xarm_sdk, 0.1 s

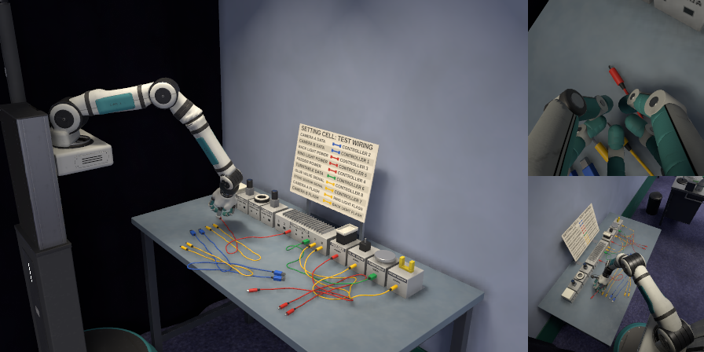R 578 -186 887, 17 59 -79, -22 -76 -61, 22, tips 0 -19 147, 18 -6 146, 11 15 147, -11 16 146, -18 -6 146. Base. Camera -487 -1811 1748, 59 73 -34, 78 -63 0
arm.set_servo_cartesian([578.5, -186.0, 887.4, -142.1, 0.0, -16.2])
arm.set_gripper_position(117)
arm.move_thumb(0.0, -18.9, 146.9)
arm.move_index(17.8, -5.9, 146.3)
arm.move_middle(10.8, 15.0, 146.7)
arm.move_ring(-11.1, 15.6, 146.4)
arm.move_little(-18.0, -5.8, 146.3)
base.move(0.0, 0.0, 0.0)

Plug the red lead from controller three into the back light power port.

arm.set_servo_cartesian([594.5, -159.0, 860.2, -142.0, 0.0, -13.7])
arm.set_gripper_position(131)
arm.move_thumb(0.0, -19.2, 146.4)
arm.move_index(19.4, -6.7, 146.3)
arm.move_middle(11.7, 16.7, 146.7)
arm.move_ring(-12.0, 16.5, 146.4)
arm.move_little(-19.7, -5.8, 146.4)
base.move(0.1, 0.0, 0.0)
